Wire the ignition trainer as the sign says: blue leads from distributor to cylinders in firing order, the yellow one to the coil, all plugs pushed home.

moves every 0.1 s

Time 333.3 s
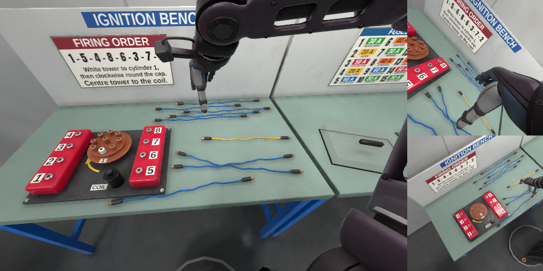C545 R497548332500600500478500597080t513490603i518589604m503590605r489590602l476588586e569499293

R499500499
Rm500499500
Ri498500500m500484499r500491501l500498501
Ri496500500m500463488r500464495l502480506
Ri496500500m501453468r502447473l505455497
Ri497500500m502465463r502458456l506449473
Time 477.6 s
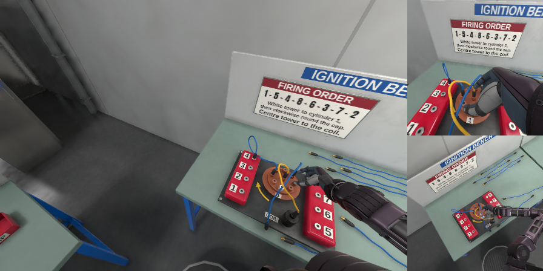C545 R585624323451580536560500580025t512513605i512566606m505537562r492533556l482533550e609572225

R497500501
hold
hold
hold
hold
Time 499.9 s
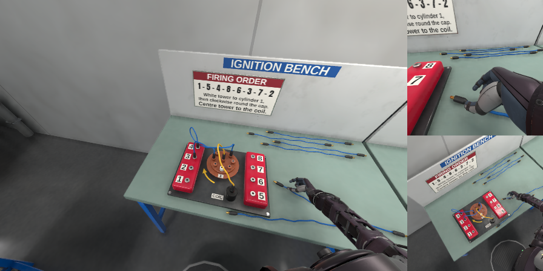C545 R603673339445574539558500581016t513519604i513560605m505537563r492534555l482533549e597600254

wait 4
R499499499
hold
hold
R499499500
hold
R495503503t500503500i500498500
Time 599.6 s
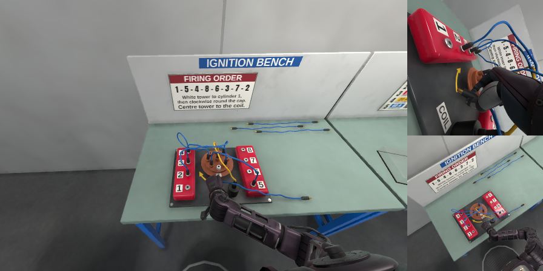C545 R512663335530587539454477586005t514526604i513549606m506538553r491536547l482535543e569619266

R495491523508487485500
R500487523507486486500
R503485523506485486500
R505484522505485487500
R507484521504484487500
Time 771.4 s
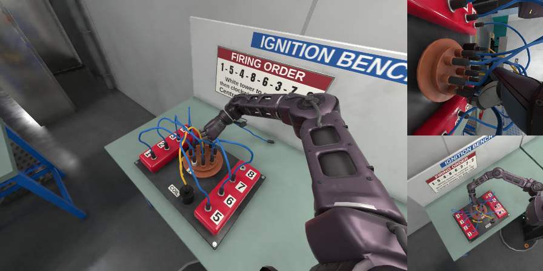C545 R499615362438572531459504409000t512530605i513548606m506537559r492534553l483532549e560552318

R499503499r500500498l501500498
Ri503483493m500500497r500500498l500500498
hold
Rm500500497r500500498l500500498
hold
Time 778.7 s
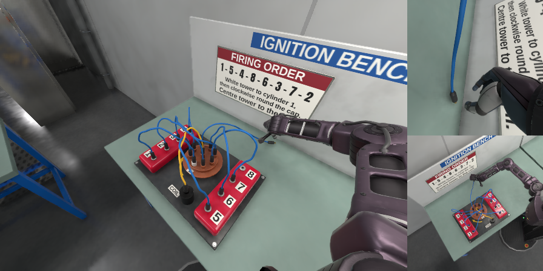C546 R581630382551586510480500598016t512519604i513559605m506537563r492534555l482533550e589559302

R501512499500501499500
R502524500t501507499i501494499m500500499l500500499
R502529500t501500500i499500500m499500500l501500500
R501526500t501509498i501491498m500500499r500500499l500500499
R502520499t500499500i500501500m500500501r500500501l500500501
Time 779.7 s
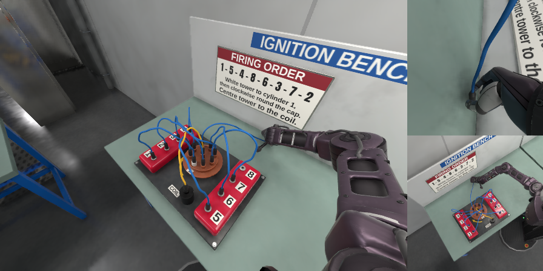C546 R582644383551585510481500598012t512522604i513557605m505536563r492534556l482533550e584567304

hold
hold
hold
hold
hold
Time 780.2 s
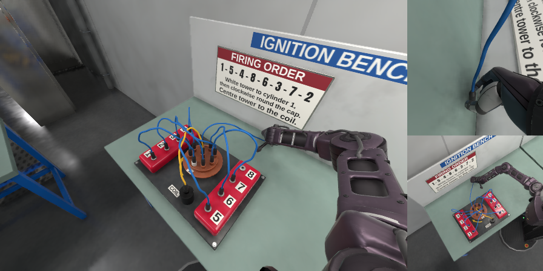C546 R582644383551585510481500598014t513521604i513558605m505536563r492534556l482533550e584567304

Rt500503500i500496500
R500498500t500505500i500495500
Ri500495500
Rt500504500i501495500
Rt500503500i501495500
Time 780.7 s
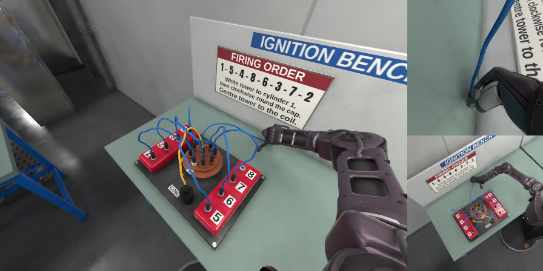C546 R582644383551585510481500598006t513525604i513553606m505536563r492534556l482533550e584567304

Rt500503500i501494500
Rt501508498i501491497m500500499r500500499l501500499
Rt502517494i503483493m500500497r500500497l501500498
Rt503525489i504477488
Rm500500497l501500498
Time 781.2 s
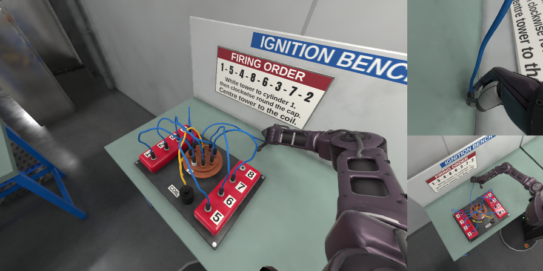C546 R582644383551585510481500598003t513527604i515550605m505537560r492534554l482533549e584567304

Rt503524489i503476488m500500497r500500498l501500498
Rt503524490r500500498
Rm500500497r500500498l500500498
R498492497
R496481495500500503500m500500497r500500498l500500498
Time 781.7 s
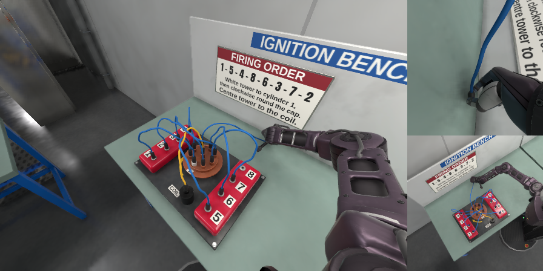C546 R582644382551585510481500598003t513528604i514550605m505537556r492534551l483533546e584567304

R492470489499500508500
R486465481498499514500
R481465475498498518500t504524490m500501498r500501498l500501499e527476478
R479469473497498520500e525480476
R479474472497499521500
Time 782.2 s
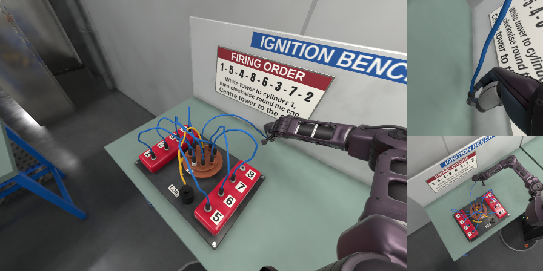C545 R575629374531595508479498598003t513527604i514550605m506538553r492534548l482534544e596557295

R480477473497500522500
R479478472497501522500r500501499l500501499
R478478471497502521500
R476481468497502521500
R474485467497502521500
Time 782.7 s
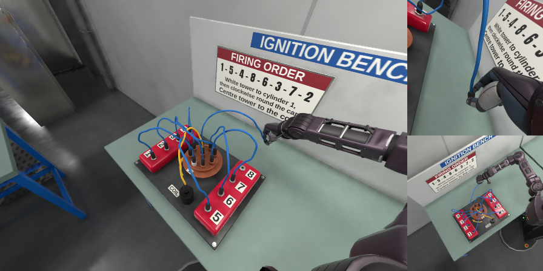C545 R564618360496600504482496598003t513527604i514550605m506538553r492535547l482535543e605554282

R473489467497501521500
R472492468497501521500
R472496470496501521500
R472499472496500521500
R472502475496500521500
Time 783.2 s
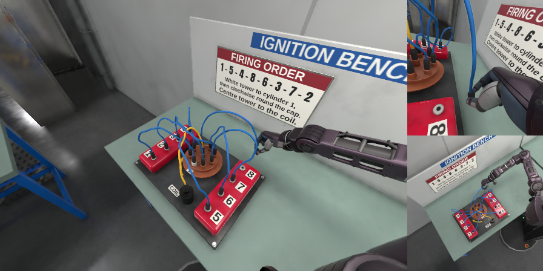C545 R550615345462592499485495599003t513527604i514550605m506538553r492535547l482535543e609554273

R473505477495500521500
R477510482496500518500
R483516487497500514500
R489516492498500508500
hold
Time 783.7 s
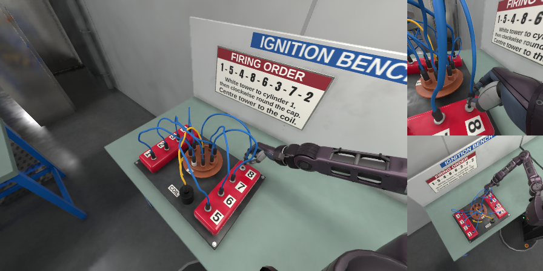C545 R540619337438579494486497599003t513527604i514550605m506538553r492535547l482535543e610556272

R497503498500500501500
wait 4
R498500500
hold
R498500500
R498500500
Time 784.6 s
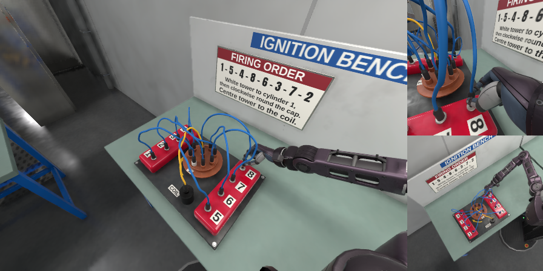C545 R539620337438578494486497599003t513527604i514550605m506538553r492535547l482535543e609556273

hold
hold
R498502499
R498503498
R498504498
R498503499
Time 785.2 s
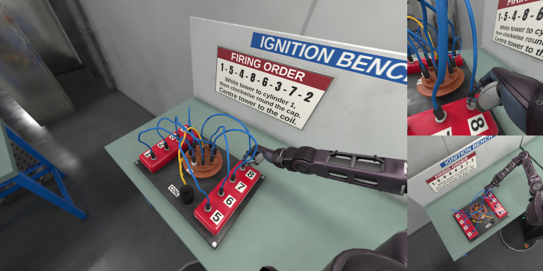C545 R539621337438578494487497599003t513527604i514550605m506538553r492535547l482535543e609557273

R499503500
R499503500
R498503499
R498503499
hold
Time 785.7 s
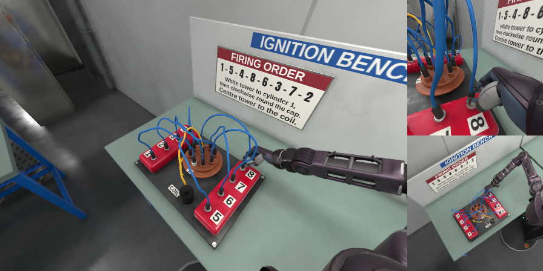C545 R539623337438578494486497599003t513527604i514550605m506538553r492535547l482535543e609557274

hold
hold
R498503499t505530485i506471484r499501499
R498505499t505531484i506470483
R498508499t505532484
R498509498
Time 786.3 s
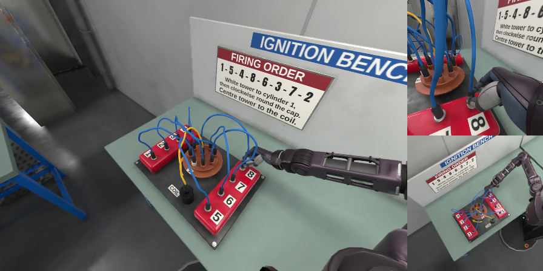C545 R539624337437578494486497599003t515528604i513550605m506538553r491536547l482535543e609558274

R499508498
hold
hold
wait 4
Re500504498
hold
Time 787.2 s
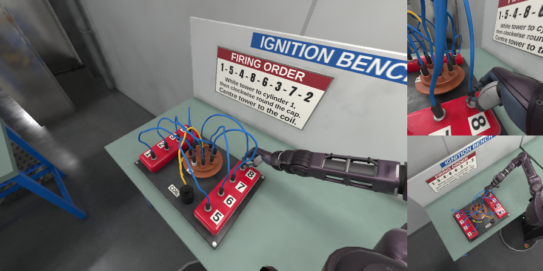C545 R539625337437578494486496599003t515528604i513550605m506538553r491536547l482535543e609558274

Rt502531484i506469482e500507496
hold
Re500507496
hold
Re499510496
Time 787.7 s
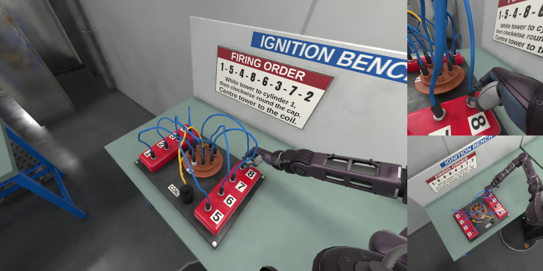C545 R539624337437578494487497599003t515528604i514550605m506538553r491536547l482535543e609560273

hold
Re500510495
R499504499
Re500510495
Re500512494
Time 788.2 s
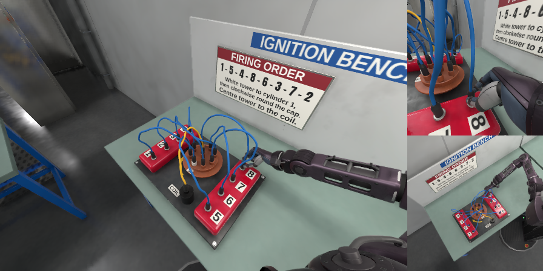C545 R539625337437578494487497599003t514528604i514550605m506538553r491536547l482535543e609564271

Re499514494
Re499516492
Re499518490
R499503499t501517494i503483493
R498502499t499500500i500499500e499510495
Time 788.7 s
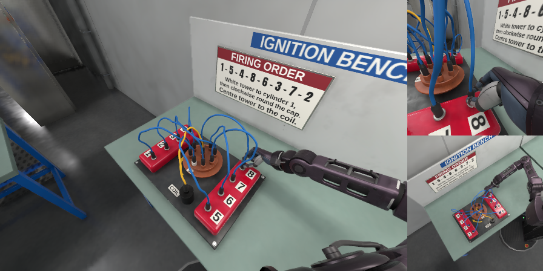C545 R539625337437578494487497599003t514528604i515550605m506538553r491536547l482535543e609570267

R497501500t500498500i499502500
R497500500t499498500i497502500
R498496500499501503500
R500489499497502508500
R501487500496503509500
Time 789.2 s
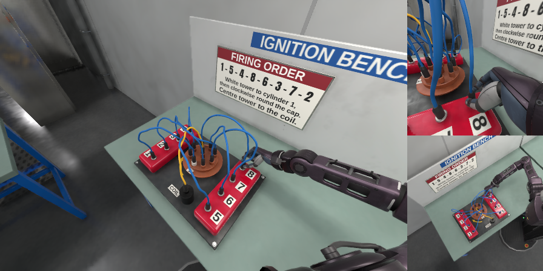C545 R539623337434575493488498599007t514525604i514553606m506538553r491536547l482535543e609570266

hold
R499497500499501502500m500500502r500500501l500500501
Ri499501499m500499505r500499503
Rt499500500m500498506r501497504l500498504
Ri499501500m500499505r500498505l500499503
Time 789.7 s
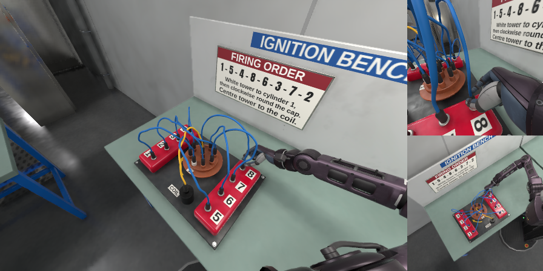C545 R539621337430571493490500599007t514525604i513553605m506536557r491535549l482534545e610568266

R498499499m500500504r500500503l501498503
R498498498t499504500i500496500m500501504r500500504l501499504
R498499498i500495500
R498502499t500504500i501495500
R498503500t500504500i500495500r500500501
